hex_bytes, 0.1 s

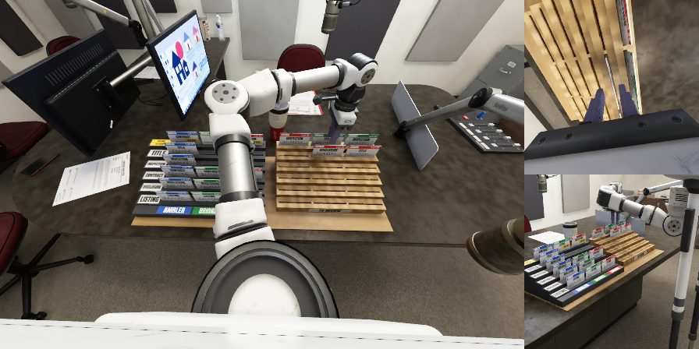R 253 420 495, 0 100 0, 3 0 100, 26. Base. Head 2 52. Camera 634, 0 79 61, 100 0 0

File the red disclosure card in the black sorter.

7F47FF849800800800C30800800800800800
